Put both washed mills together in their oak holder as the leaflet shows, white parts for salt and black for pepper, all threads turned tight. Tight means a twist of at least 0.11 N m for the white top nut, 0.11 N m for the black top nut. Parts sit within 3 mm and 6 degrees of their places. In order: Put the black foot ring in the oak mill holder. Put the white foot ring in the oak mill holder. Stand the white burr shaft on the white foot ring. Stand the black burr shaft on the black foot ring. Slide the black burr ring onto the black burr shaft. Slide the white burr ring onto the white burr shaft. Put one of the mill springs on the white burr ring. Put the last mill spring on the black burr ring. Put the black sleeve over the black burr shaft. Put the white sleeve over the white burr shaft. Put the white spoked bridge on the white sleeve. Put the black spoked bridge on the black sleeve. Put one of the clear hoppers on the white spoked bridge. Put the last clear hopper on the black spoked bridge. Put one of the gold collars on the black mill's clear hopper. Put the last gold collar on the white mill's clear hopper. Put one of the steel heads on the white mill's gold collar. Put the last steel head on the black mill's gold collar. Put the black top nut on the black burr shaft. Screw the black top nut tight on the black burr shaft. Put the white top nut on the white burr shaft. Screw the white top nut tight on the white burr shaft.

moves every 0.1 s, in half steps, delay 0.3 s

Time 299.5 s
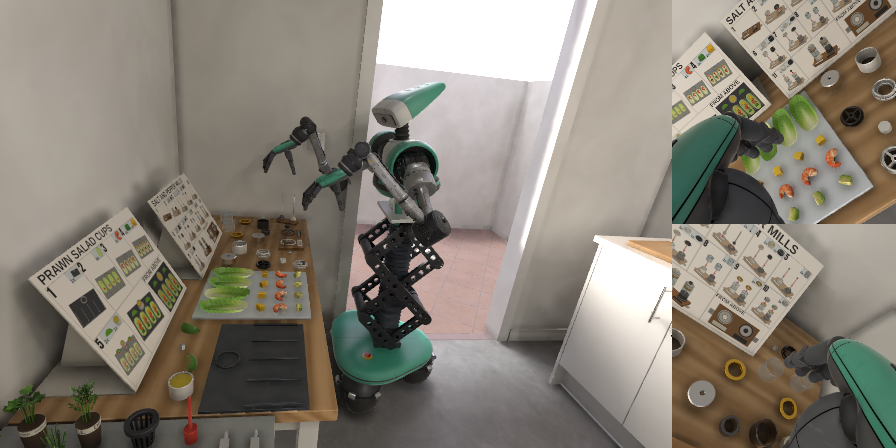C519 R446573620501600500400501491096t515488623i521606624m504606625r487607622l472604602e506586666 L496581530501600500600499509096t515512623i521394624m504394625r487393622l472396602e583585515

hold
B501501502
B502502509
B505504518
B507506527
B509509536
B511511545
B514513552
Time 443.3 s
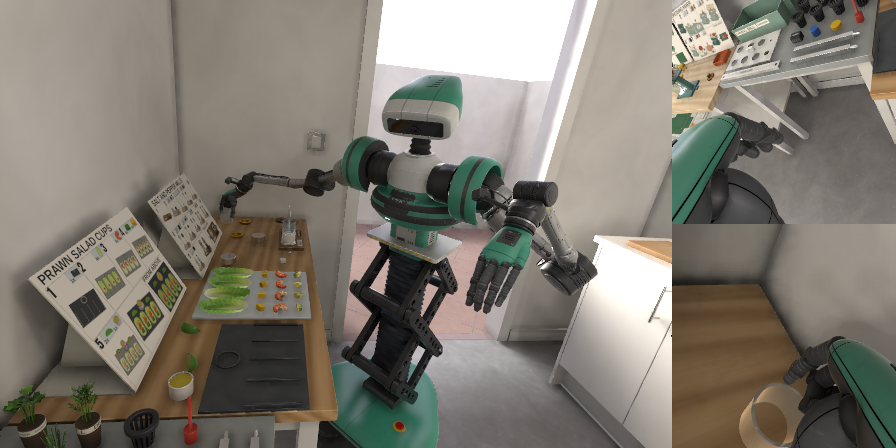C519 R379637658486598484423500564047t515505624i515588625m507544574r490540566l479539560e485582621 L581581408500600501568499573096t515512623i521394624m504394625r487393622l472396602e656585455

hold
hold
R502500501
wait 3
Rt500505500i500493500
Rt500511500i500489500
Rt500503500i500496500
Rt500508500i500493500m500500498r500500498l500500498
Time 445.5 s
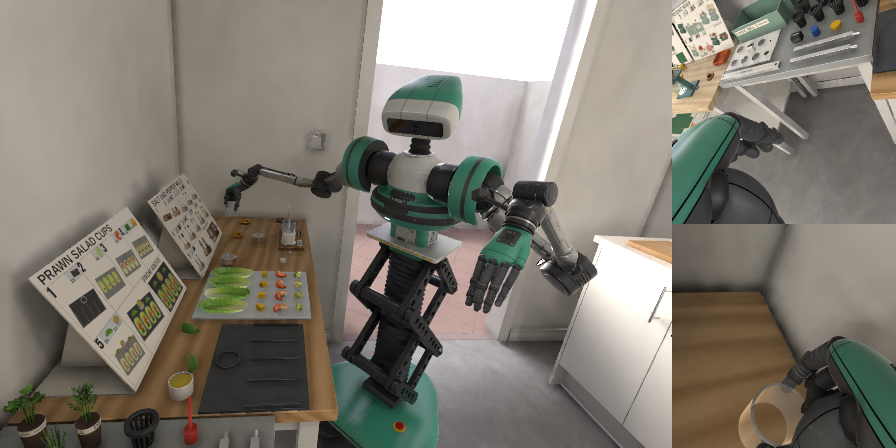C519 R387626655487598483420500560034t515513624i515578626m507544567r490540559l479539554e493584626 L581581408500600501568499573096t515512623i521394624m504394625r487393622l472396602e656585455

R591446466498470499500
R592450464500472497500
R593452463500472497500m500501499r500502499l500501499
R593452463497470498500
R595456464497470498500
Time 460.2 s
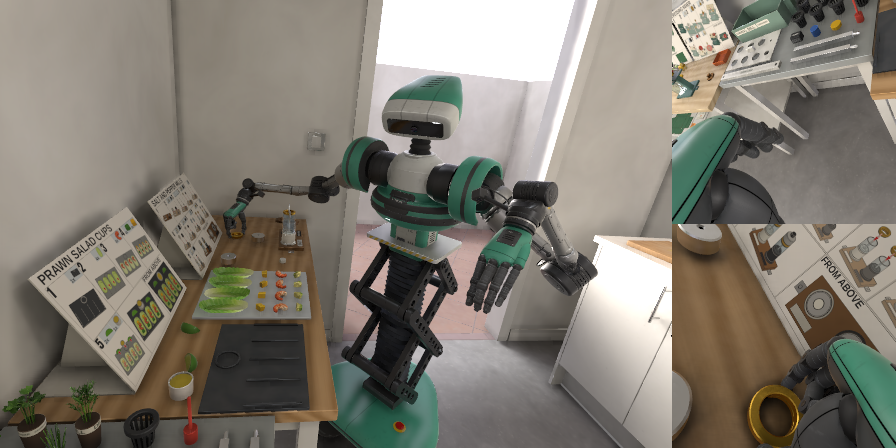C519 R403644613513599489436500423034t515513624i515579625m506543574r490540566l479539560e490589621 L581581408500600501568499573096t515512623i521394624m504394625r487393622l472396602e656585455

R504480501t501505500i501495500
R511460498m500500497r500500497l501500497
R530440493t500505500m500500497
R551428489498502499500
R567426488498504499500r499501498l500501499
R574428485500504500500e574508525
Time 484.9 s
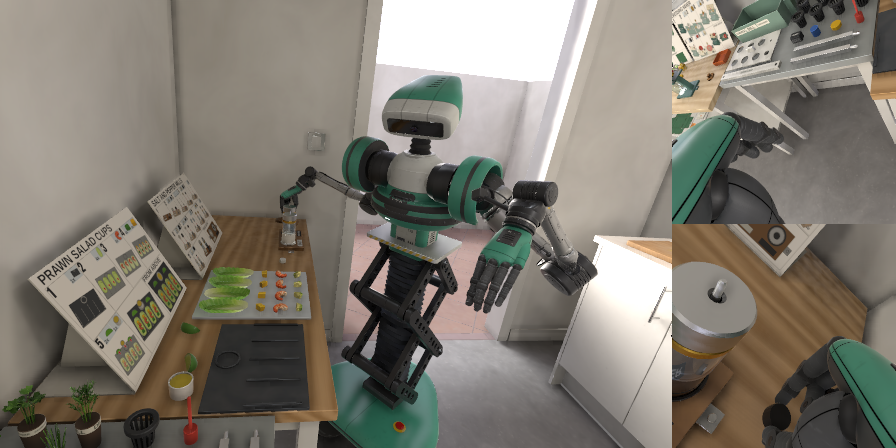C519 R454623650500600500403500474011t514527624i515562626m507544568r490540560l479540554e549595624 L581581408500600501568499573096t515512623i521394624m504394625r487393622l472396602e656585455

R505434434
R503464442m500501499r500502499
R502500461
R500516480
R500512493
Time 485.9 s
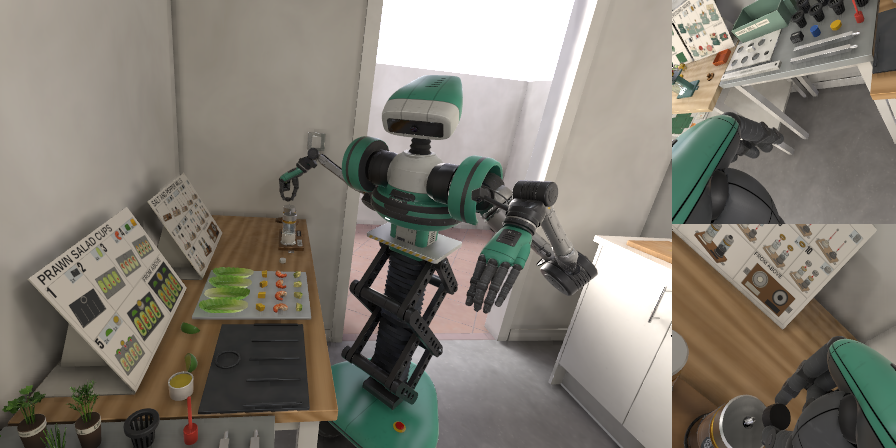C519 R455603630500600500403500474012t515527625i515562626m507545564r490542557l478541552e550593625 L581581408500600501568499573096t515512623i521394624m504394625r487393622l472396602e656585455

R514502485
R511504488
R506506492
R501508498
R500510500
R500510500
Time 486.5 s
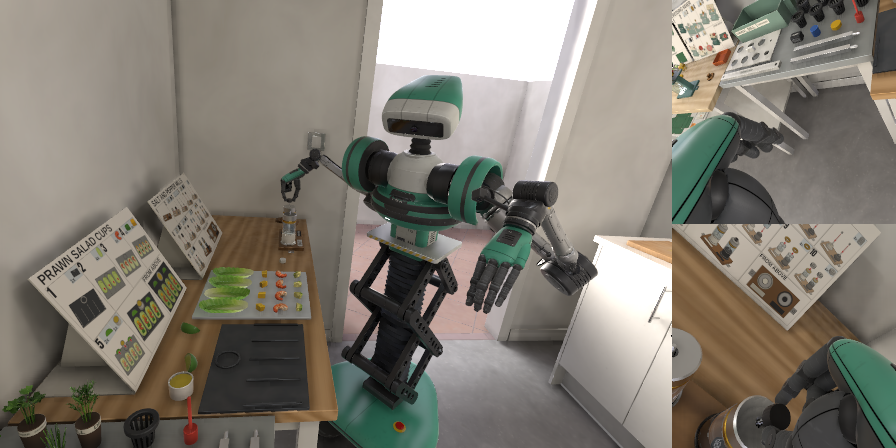C519 R457604627500600500403500474012t515527625i515562626m507545564r490542557l478541552e553594623 L581581408500600501568499573096t515512623i521394624m504394625r487393622l472396602e656585455

R500512500
R500514500
hold
R500502500
hold
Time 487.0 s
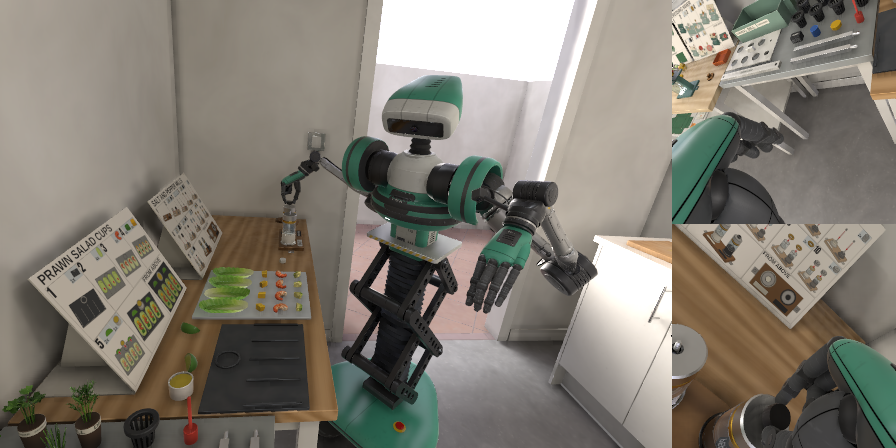C519 R457607627500600500403500474012t515527625i515562626m507545564r490542557l478541552e554595622 L581581408500600501568499573096t515512623i521394624m504394625r487393622l472396602e656585455

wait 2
Rt501507498i501493498m500500501
Rt500499500i500501500m500500502r500500502l500500501
Rt499495500i500505500m500500503l500499502
Rt496496500i504504500r500499503l500499503
Rt490499500i509501500m500500502
Rt486505500i513495500m500500502r500499502
Rt487508500i512493500l501500501
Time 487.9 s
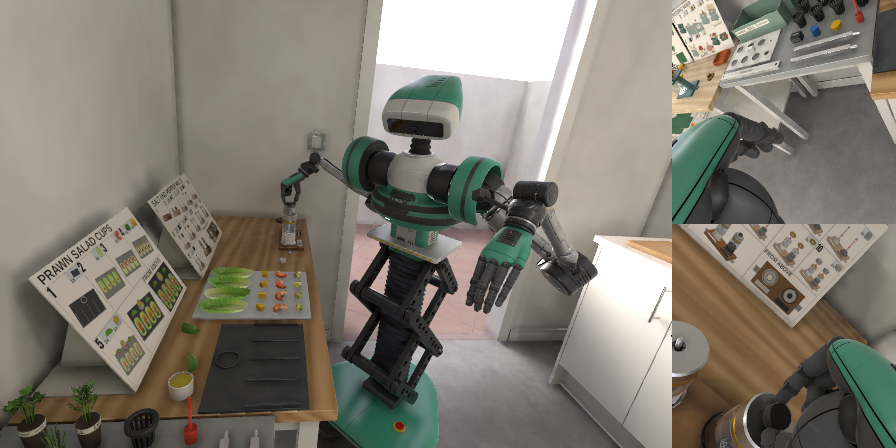C519 R457607627500600500403500474017t513524625i516566626m507545567r490542559l478540554e554595622 L581581408500600501568499573096t515512623i521394624m504394625r487393622l472396602e656585455

Rt494508500i506492500m500500502r500500502l501500501
Rt502509500i499492499
Rt507509500i495491498l500500501
Rt509506500i495493498m500500501
hold
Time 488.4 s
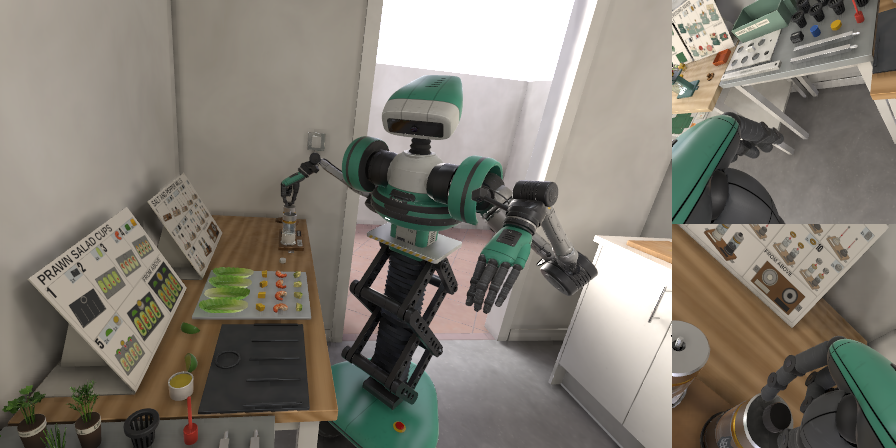C519 R457607627500600500403500474006t499531625i531559626m507545569r490541562l479540556e554595622 L581581408500600501568499573096t515512623i521394624m504394625r487393622l472396602e656585455

Rt508504499i496495498
Rt507504499i495495498r500500501l500500501
Rt508505499i494496498
Rt509505498i494495497
Rt510506498i494495497
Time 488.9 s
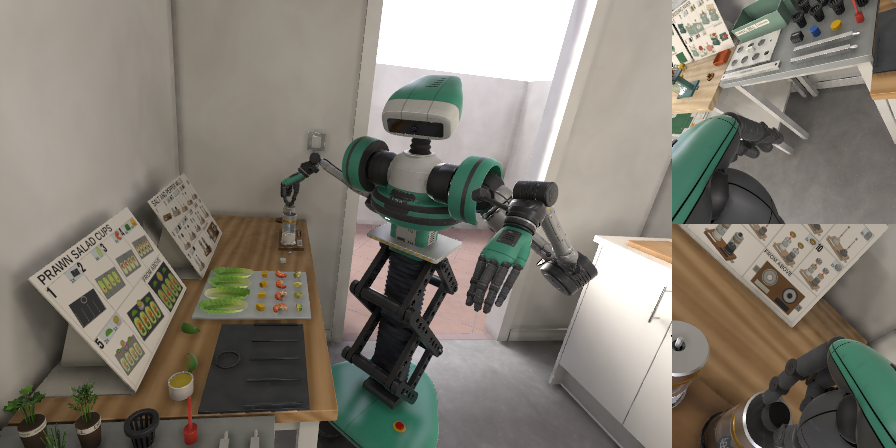C519 R457607627500600500403500474006t504531625i526558626m507545571r490541563l478540557e554595622 L581581408500600501568499573096t515512623i521394624m504394625r487393622l472396602e656585455

Rt510507498i495494498
Ri496493498m500500501
Rt504500500i497501500
Rt502498500i498503500
Rt501496500i499505500
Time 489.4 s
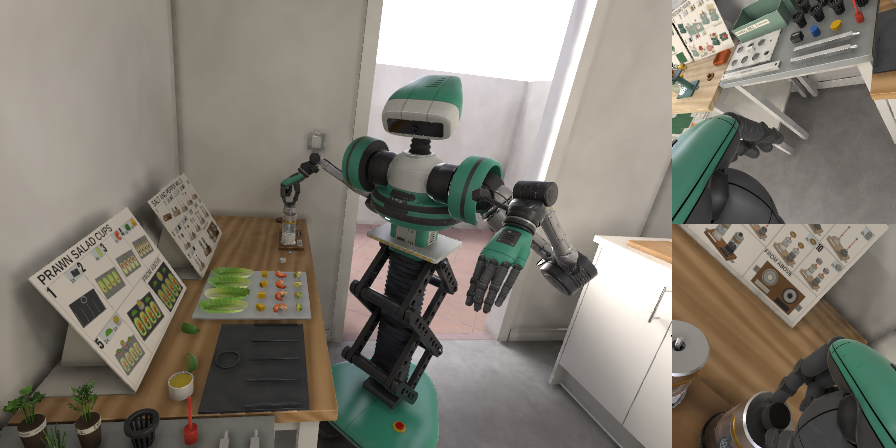C519 R457607627500600500403500474011t513527625i517562626m507545571r490541563l478540557e554595622 L581581408500600501568499573096t515512623i521394624m504394625r487393622l472396602e656585455

Rt499497500i502504500
Rt493499500i507501500
Rt487503500i512497500
Rt486507500i513493500
Rt491508499i509492499
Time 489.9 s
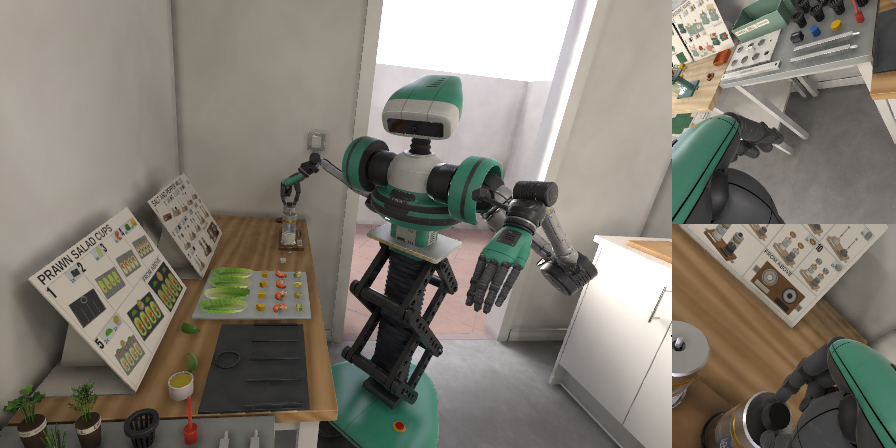C519 R457607627500600500403500474018t514523625i517567626m507545572r490541563l478540557e554595622 L581581408500600501568499573096t515512623i521394624m504394625r487393622l472396602e656585455

Rt499509499i502492499
Rt505509499i496491498
Rt508509500i494491498
Rt508505500i495494498
Rt508504500i496495498
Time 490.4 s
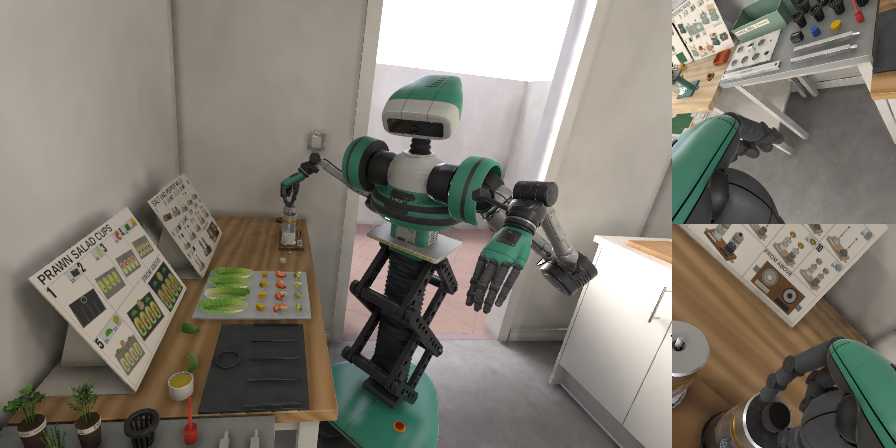C519 R457607627500600500403500474004t500533625i530557625m507545572r490541563l478540557e554595622 L581581408500600501568499573096t515512623i521394624m504394625r487393622l472396602e656585455

Rt508503500i495496498
Rt509504499i495496498
Rt510504499i494496498
Rt510505498i494495497
Rt510506498i494494497
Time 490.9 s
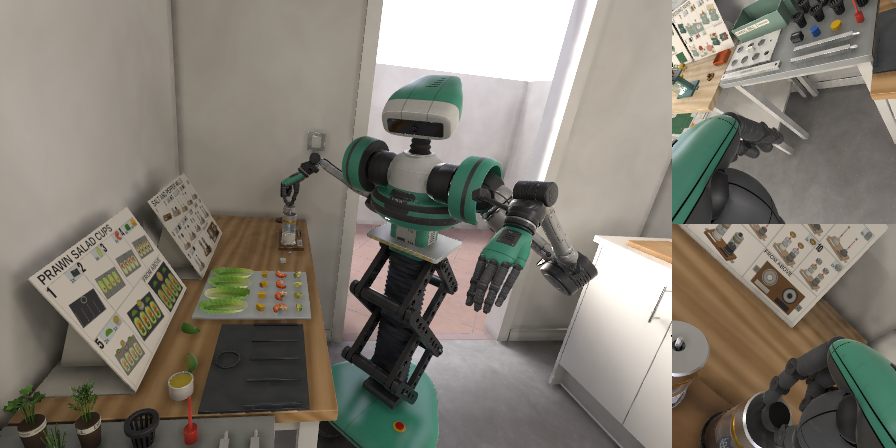C519 R457607627500600500403500474005t503531625i526558626m507545572r490541563l478540557e554595622 L581581408500600501568499573096t515512623i521394624m504394625r487393622l472396602e656585455

Rt509508498i495493498
Ri497493498
Rt503499500i498502500
Rt501496500i499505500
Rt500496500i500505500
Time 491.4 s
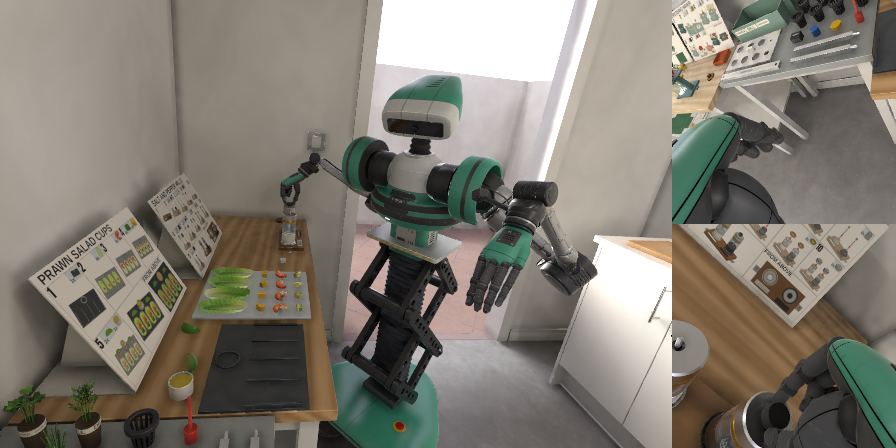C519 R457607627500600500403500474011t513527625i516562626m507545572r490541563l478540557e554595622 L581581408500600501568499573096t515512623i521394624m504394625r487393622l472396602e656585455

Rt495497500i504503500
Rt489501500i510498500
Rt486506500i514494500
Rt488508500i512492500
Rt496509499i505492499
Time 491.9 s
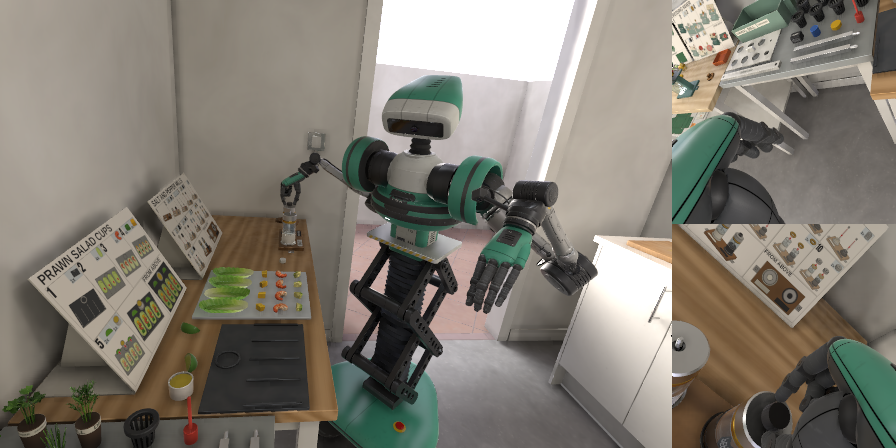C519 R457607627500600500403500474018t509523625i520566626m507545572r490541563l478540557e554595622 L581581408500600501568499573096t515512623i521394624m504394625r487393622l472396602e656585455

Rt503509499i497491498
Rt508510499i494491498
Rt508505500
Ri496495498
Rt508503500i495495498
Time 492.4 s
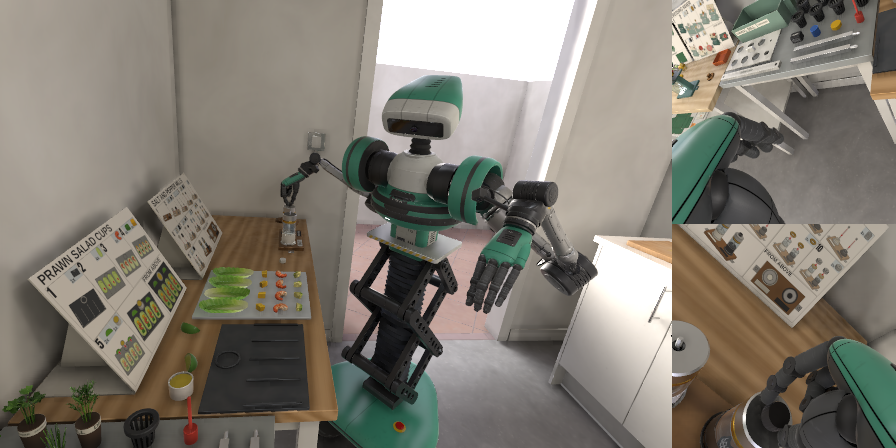C519 R457607627500600500403500474001t501534625i529556625m507545572r490541563l478540557e554595622 L581581408500600501568499573096t515512623i521394624m504394625r487393622l472396602e656585455

Rt509504500i495496498
Rt510504499i494496498
Rt510505498i494495497
Rt510506498i494495497
Rt510507498i495494498
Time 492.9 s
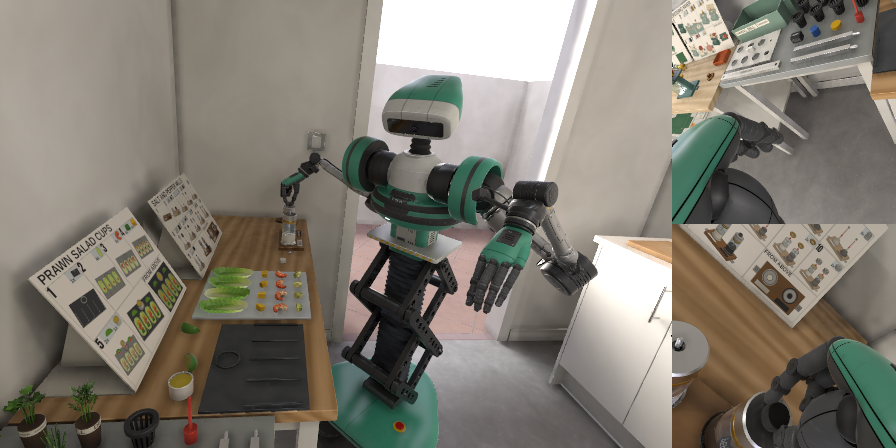C519 R457607627500600500403500474007t505530625i525559626m507545572r490541563l478540557e554595622 L581581408500600501568499573096t515512623i521394624m504394625r487393622l472396602e656585455

Ri496493498
Rt504500500i497501500
Rt501497500i498503500
R500500500t501495500i500505500
Rt498497500i503503500
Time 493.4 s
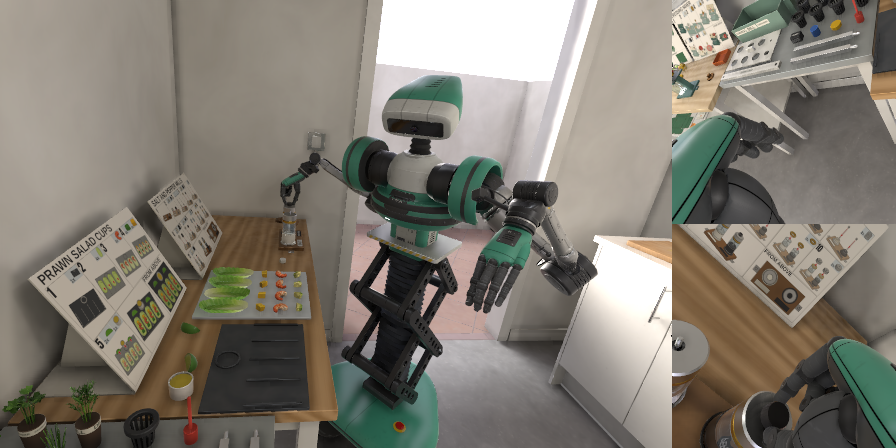C519 R457607627500600500403500474012t514527625i516562626m507545572r490541563l478540557e554595622 L581581408500600501568499573096t515512623i521394624m504394625r487393622l472396602e656585455

Rt492500500i509501500
Rt486505500i512496500
Rt486508500i513493500
Rt492508499i507492499
Rt500508500i500492499
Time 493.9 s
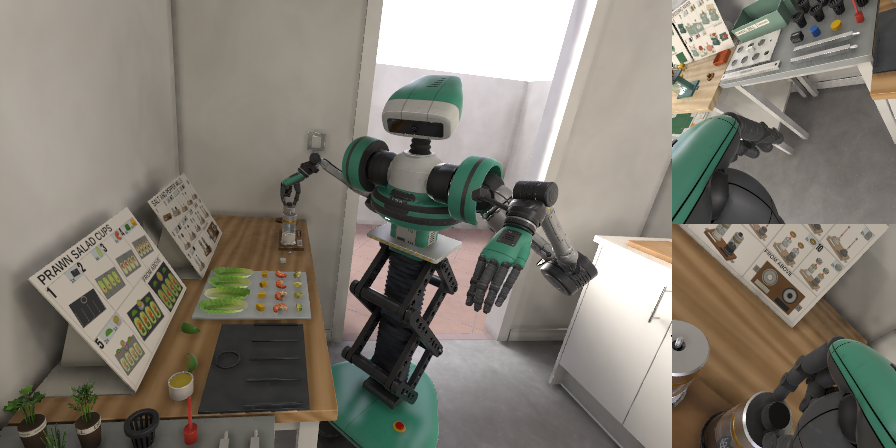C519 R457607627500600500403500474016t506524625i524565626m507545572r490541563l478540557e554595622 L581581408500600501568499573096t515512623i521394624m504394625r487393622l472396602e656585455

Rt506509499i495491498
Rt508509499i494491498
Rt508505500i496494499
Rt508503500i496495498
Rt509503500i495495498
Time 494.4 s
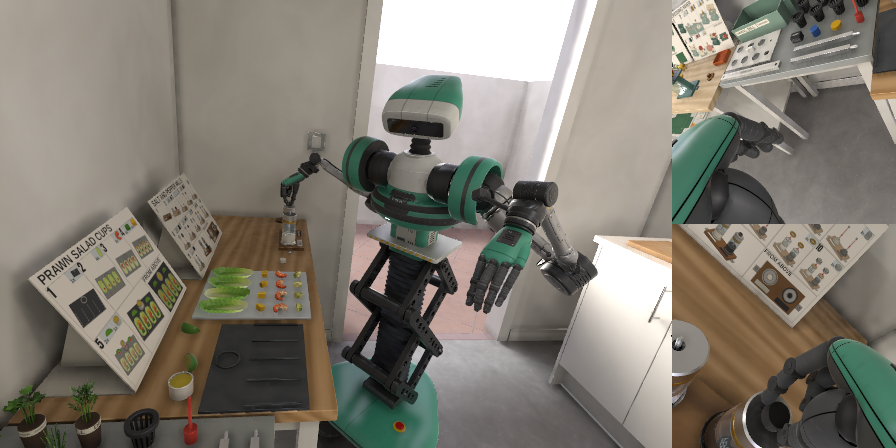C519 R457607627500600500403500474001t501534625i528556625m507545572r490541563l478540557e554595622 L581581408500600501568499573096t515512623i521394624m504394625r487393622l472396602e656585455

Rt509504499i494496497
Rt510505498i494496497
Rt510506498i494495497
Rt510507498i494494498
Rt509507498i495493498
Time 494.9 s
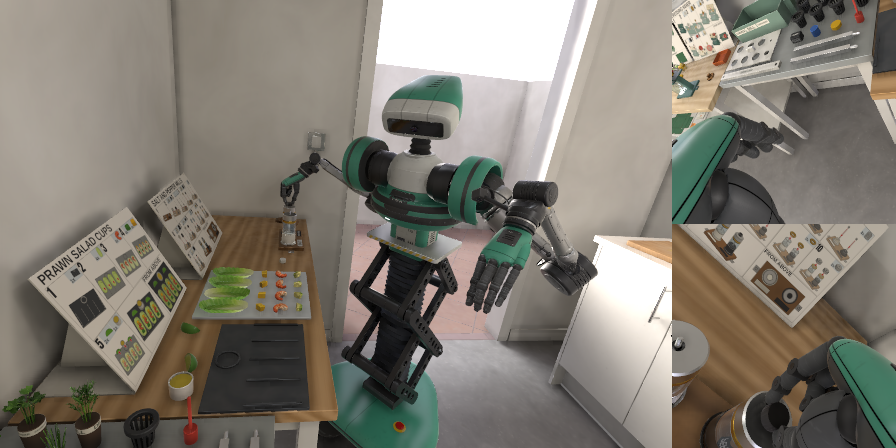C519 R457607627500600500403500474007t505530625i524559626m507545572r490541563l478540557e554595622 L581581408500600501568499573096t515512623i521394624m504394625r487393622l472396602e656585455

hold
Rt503498500i499502500
Rt501495500i500505500
Rt499496500i501505500
Rt494498500i506502500
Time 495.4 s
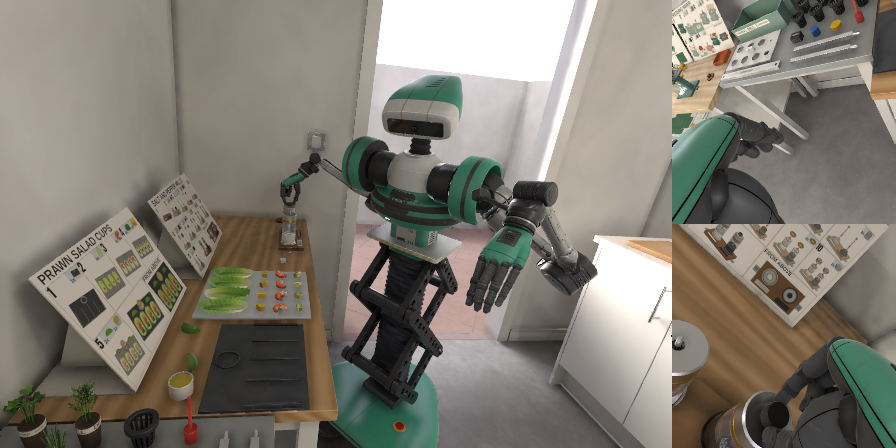C519 R457608627500600500403500474012t514527625i515562626m507545572r490541563l478540557e554595622 L581581408500600501568499573096t515512623i521394624m504394625r487393622l472396602e656585455

Rt488503500i511498500
Rt486507500i514494500
Rt490508500i510492500
Rt497508500i503492499
Rt504509499i497491498
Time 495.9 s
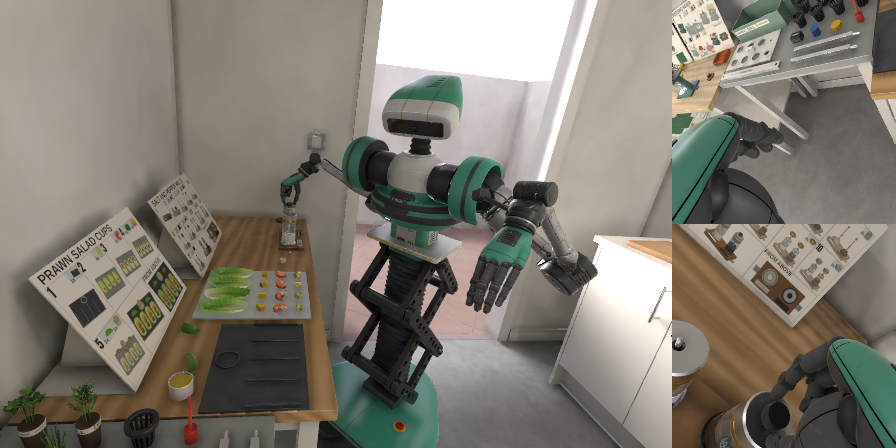C519 R457607627500600500403500474014t503526625i527564626m507545572r490541563l478540557e554595622 L581581408500600501568499573096t515512623i521394624m504394625r487393622l472396602e656585455

Rt507510499i494491497
Rt508505500i495494499
hold
Rt508503500i495495498
Rt509504499i495495497
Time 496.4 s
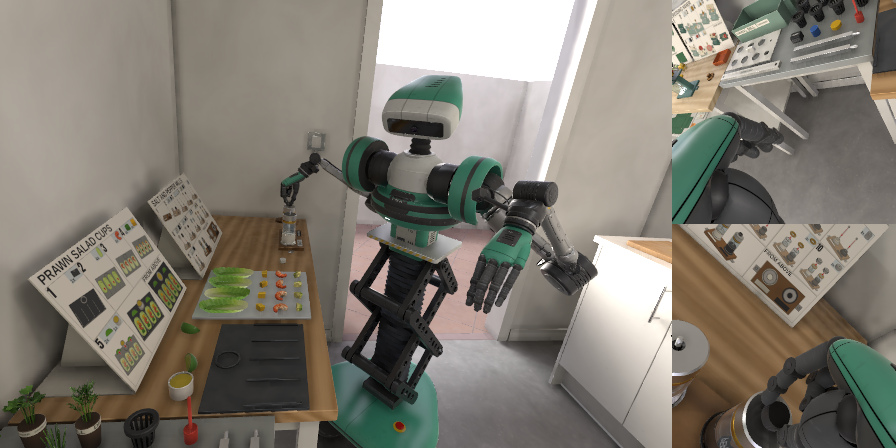C519 R457608627500600500403500474002t501534625i528556625m507545572r490541563l478540557e554595622 L581581408500600501568499573096t515512623i521394624m504394625r487393622l472396602e656585455

Rt510504498i494496497
Rt510505498i494495497
Rt510506498i494495498
Rt509508498i495494498
hold
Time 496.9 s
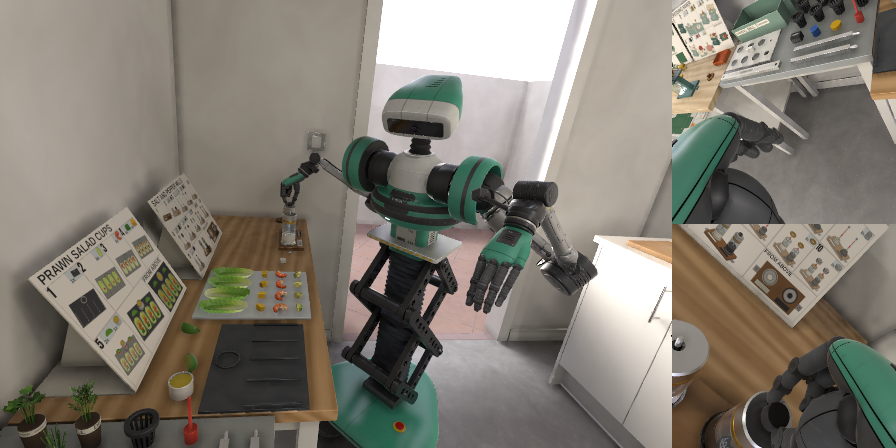C519 R457608627500600500403500474009t508529625i522560626m507545572r490541563l478540557e554595622 L581581408500600501568499573096t515512623i521394624m504394625r487393622l472396602e656585455

Rt503499500i497501500
Rt501496500i498504500
Rt500496500i499505500
Rt497497500i504503500
Rt491501500i510500500
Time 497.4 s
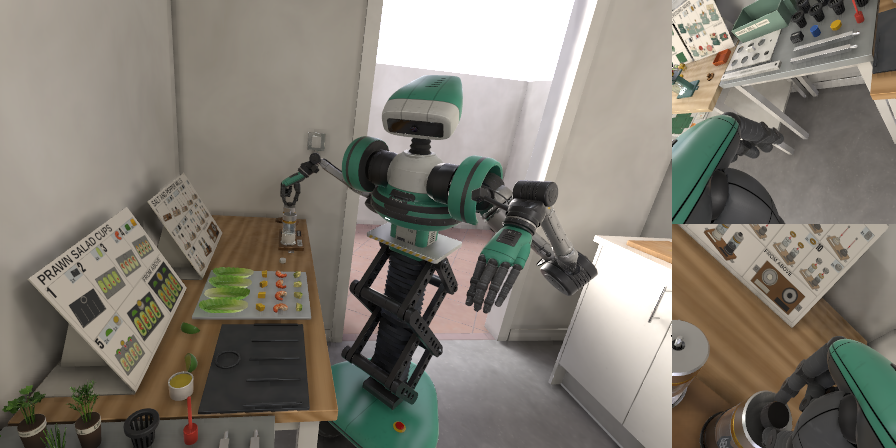C519 R457608627500600500403500474014t514526625i515563626m507545572r490541563l478540557e554595622 L581581408500600501568499573096t515512623i521394624m504394625r487393622l472396602e656585455

Rt486505500i513495500
Rt487508500i512493500
Rt494508500i506492500
Rt502509500i499492499
Rt507510499i494491498
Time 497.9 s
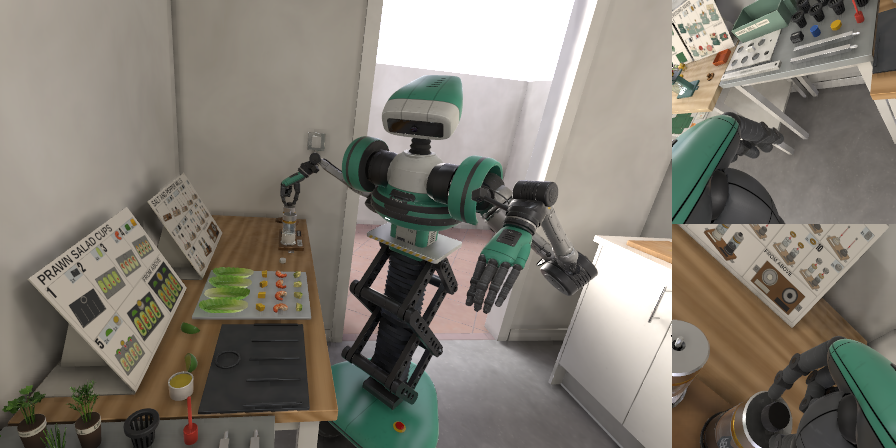C519 R457607627500600500403500474012t500527625i529562626m507545572r490541563l478540557e554595622 L581581408500600501568499573096t515512623i521394624m504394625r487393622l472396602e656585455

Rt508506500
Rt508504500
Ri496495498
Rt508504499i495495498
Rt509504498i494495497
